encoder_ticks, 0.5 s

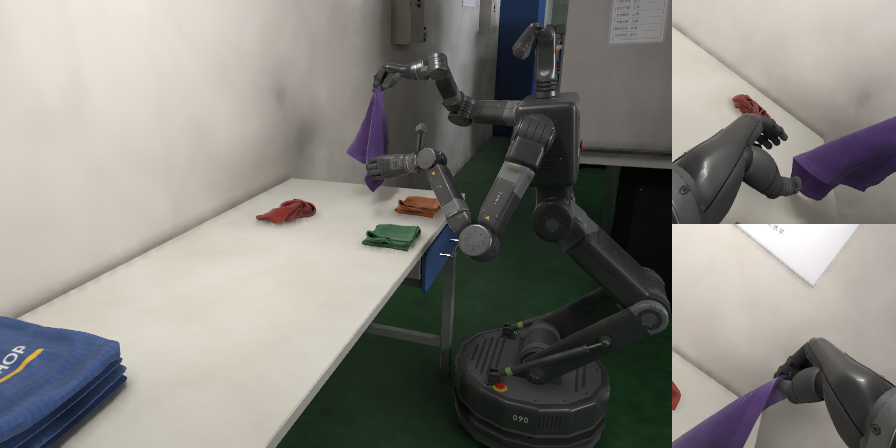R joints 91 22 -51 106 24 -85 51, 596 -44 1198, 66 12 -74, 73 12 67, 0, tips 15 42 124, 22 52 126, 3 47 125, -13 47 122, -28 49 109. L joints 23 26 -19 131 12 -61 101, 521 116 971, 54 -78 -31, -82 -57 0, 60, tips 15 -9 125, 21 -84 126, 4 -84 125, -13 -85 121, -28 -86 109. Torso joints 228. Base. Camera -92 1843 1405, 39 -86 -33, -91 -41 -3
3082,2299,1466,3255,2321,1084,2633,0,15,42,124,22,52,126,3,47,125,-13,47,122,-28,49,109,2310,2346,1835,3539,2188,1350,3196,60,15,-9,125,21,-84,126,4,-84,125,-13,-85,121,-28,-86,109,228,0,0,2048

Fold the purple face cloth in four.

3082,2299,1466,3255,2321,1085,2633,0,21,81,100,18,25,112,6,35,118,-13,47,122,-28,50,109,2311,2347,1835,3538,2189,1350,3196,60,15,-9,124,21,-84,126,4,-85,125,-13,-85,121,-28,-86,109,228,0,0,2048
